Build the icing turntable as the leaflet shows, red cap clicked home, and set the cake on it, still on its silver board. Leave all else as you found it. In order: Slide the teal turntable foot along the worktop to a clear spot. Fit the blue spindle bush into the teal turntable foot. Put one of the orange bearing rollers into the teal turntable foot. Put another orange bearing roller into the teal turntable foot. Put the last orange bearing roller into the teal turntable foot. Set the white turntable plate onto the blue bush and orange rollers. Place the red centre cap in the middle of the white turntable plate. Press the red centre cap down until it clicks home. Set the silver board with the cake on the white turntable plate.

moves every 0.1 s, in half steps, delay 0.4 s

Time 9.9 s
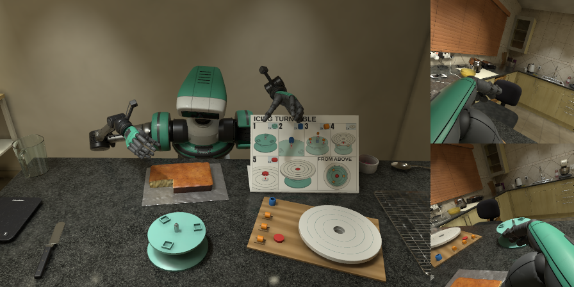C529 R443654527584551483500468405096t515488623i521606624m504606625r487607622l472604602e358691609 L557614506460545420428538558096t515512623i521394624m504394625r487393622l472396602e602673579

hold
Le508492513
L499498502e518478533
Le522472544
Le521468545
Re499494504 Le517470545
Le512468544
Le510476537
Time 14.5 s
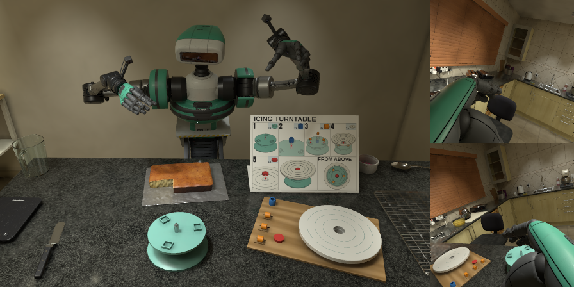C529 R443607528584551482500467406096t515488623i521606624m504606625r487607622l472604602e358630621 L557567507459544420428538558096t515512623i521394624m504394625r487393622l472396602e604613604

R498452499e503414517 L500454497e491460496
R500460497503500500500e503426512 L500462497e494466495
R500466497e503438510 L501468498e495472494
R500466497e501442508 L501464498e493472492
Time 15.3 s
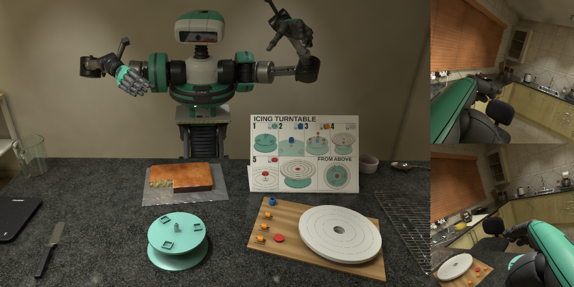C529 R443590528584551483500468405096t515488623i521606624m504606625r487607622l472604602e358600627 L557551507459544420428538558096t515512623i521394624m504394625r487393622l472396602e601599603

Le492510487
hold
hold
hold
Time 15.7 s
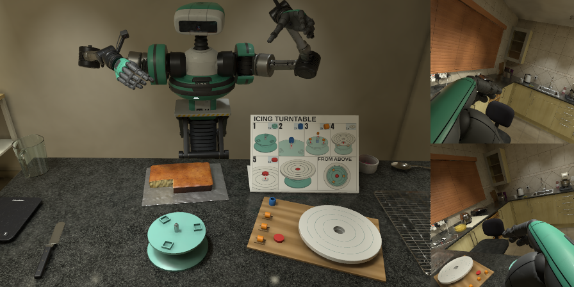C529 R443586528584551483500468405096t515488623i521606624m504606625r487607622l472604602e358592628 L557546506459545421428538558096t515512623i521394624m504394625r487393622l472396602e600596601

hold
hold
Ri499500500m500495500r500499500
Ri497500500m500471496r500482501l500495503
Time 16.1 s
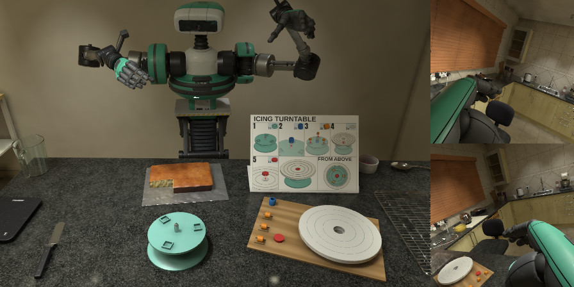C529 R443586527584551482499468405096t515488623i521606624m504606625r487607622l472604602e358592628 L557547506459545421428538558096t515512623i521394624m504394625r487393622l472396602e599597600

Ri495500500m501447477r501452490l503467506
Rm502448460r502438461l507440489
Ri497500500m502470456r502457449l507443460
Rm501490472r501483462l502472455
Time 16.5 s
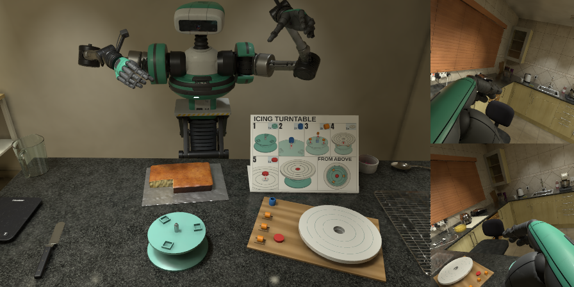C529 R443586527584551482499468405096t515488623i521606624m504603625r487605622l472604602e358592628 L557547506459545421428538558096t515512623i521394624m504394625r487393622l472396602e599596600

Rm500499489r501498481
Rm500499497l500501489
Rr500500496l501500496
R500498500501500498500
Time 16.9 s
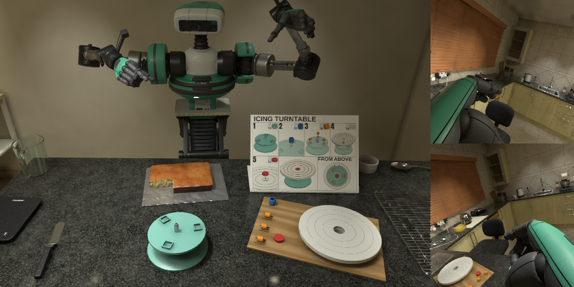C529 R443586527584551482499468405072t515488623i516605624m506545581r489540578l478538579e358592628 L557546506459545421428538558096t515512623i521394624m504394625r487393622l472396602e599596600

R500496500504500495500
R498492499507502488500
R500486497511504481500
R498480496515506473500
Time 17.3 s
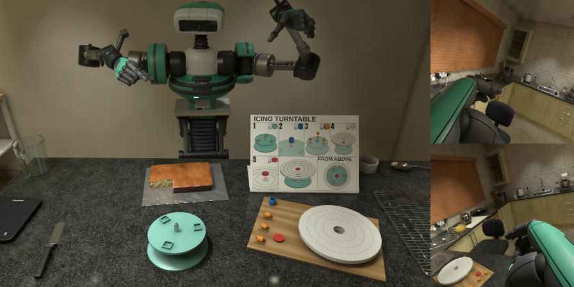C529 R443586527584551483499468405072t515488623i515605624m506544575r490540567l479539560e358592628 L557546506459545421428538558096t515512623i521394624m504394625r487393622l472396602e599596600

R498476493519508464500
R494472491524508458500
R490470490528508451500
R485466487532510444500
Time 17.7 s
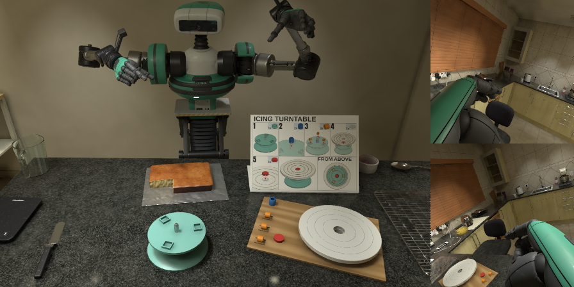C529 R443584527589543484495474404071t515488623i515605624m506543575r490540567l479539560e358592628 L557546506459545421428538558096t515512623i521394624m504394625r487393622l472396602e599596600

R480464483535510436500
R474462481538510431500
R467462478541508424500
R459462475543508418500
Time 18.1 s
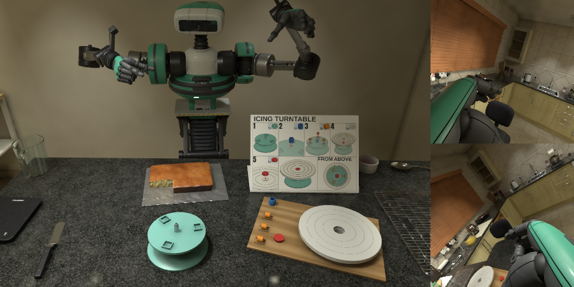C529 R442577525597517484485495401071t515488623i515605624m506543575r490540567l479539560e358594628 L557546506459545421428538558096t515512623i521394624m504394625r487393622l472396602e600596600

R451466469547508413500
R445470467549506407500
R436480465550504402500
R430490463552502396500
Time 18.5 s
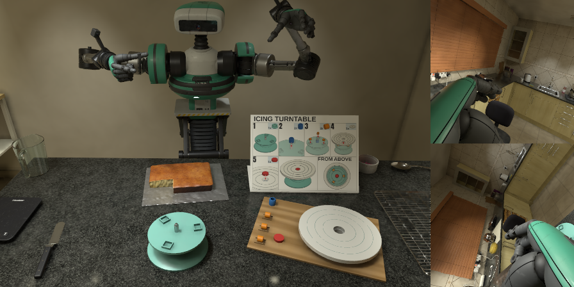C529 R436568521594473477485530406071t515488623i515605624m506543575r490540567l479539560e358596628 L557546506459545421428538558096t515512623i521394624m504394625r487393622l472396602e599596600

R426498463551502394500
R423510463550500388500
R422522465550500385500e499518494
R425534464548500381500
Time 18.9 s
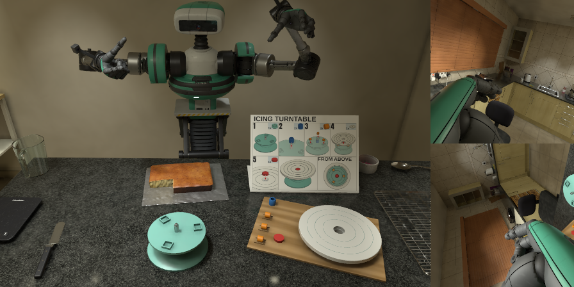C529 R423561513560432457514562423071t515488623i515605624m506543575r490540567l479539560e357599628 L557546506459545421428538558096t515512623i521394624m504394625r487393622l472396602e599596600

R428544467545500379500e498510496 Le501500498
R433552473541500376500e502502497
R439570475540500375500e498508499 Le499512492
R448568476537502376500e498512499
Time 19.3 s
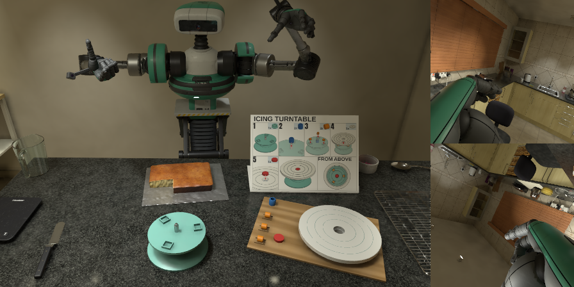C529 R403565503494431428569549448071t515488623i515605624m506543575r490540567l479539560e357603627 L557547506459545421428538558096t515512623i521394624m504394625r487393622l472396602e600596601

R456566482531504377500e501512498
R465576487531506377500e502516491
R474576491527508379500e501514496
R482572494525512382500e502514494
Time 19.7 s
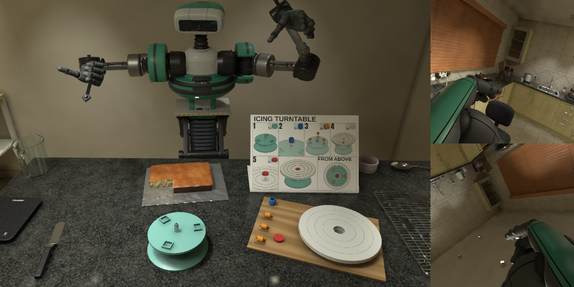C529 R390577498456472415589499455071t515488623i515605624m506543575r490540567l479539560e357605626 L557547506459545421428538558096t515512623i521394624m504394625r487393622l472396602e599597600

R488574496523516385500e502516494
R492568497521518391500e501510496
R496564499519520397500e501510496
R499556502517522403500e502512494
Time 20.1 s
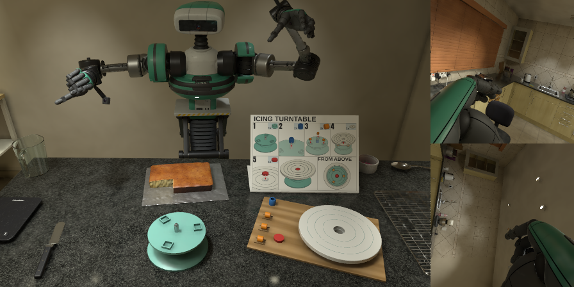C529 R383594495455531416560442446071t515488623i515605624m506543575r490540567l479539560e358608625 L557546506459545421428538558096t515512623i521394624m504394625r487393622l472396602e599597600

R500554503516524407500e503516492
R502550504514526413500e502510494
R502548504514526421500e502508494
R504542505513526428500e502508494
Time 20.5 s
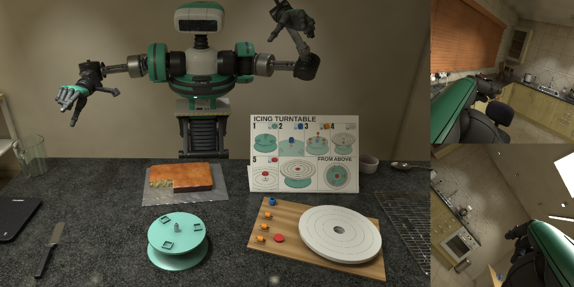C529 R383610494485567428500427432071t515488623i515605624m506543575r490540567l479539560e358610624 L557546506459545421428538558096t515512623i521394624m504394625r487393622l472396602e599597600

R504538505513526435500e502508494
R504534505512526444500e502508494
R504530505510524450500e503508492
R504526505509520457500e501506498
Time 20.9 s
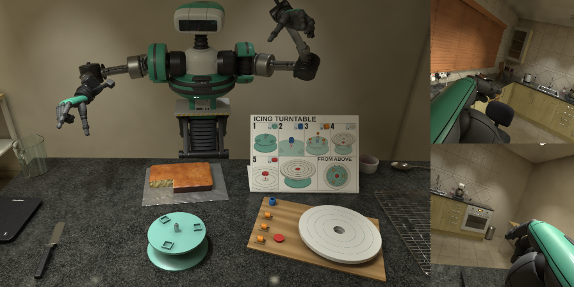C529 R384620495516574435449450430071t515488623i515605624m506543575r490540567l479539560e359612623 L557546506459545421428538558096t515512623i521394624m504394625r487393622l472396602e599597600

R502522504509516464500e501506498
R502518504507514473500e502502494
R502514504505512479500
R500508503502508487500
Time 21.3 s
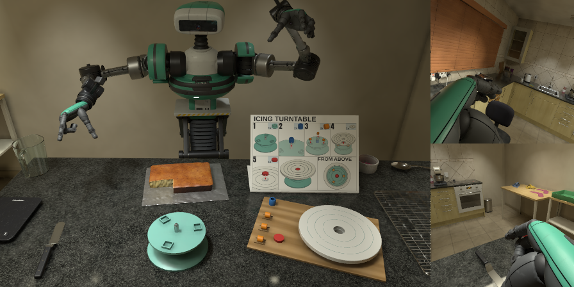C529 R386627496534569436424480438071t515488623i515605624m506543575r490540567l479539560e359613622 L557546506459545421428538558096t515512623i521394624m504394625r487393622l472396602e599597600

R502504501500504493500
R500500500
hold
hold
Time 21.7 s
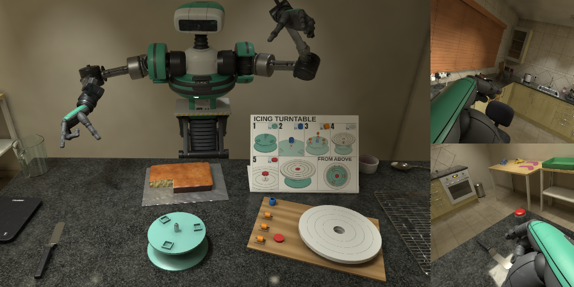C529 R387631497541565436416499445071t515488623i515605624m506543575r490540567l479539560e359614621 L557546506459545421428538558096t515512623i521394624m504394625r487393622l472396602e599597600

hold
B503503506
B509509519
B518518537
R509500494502500501500 B525527553
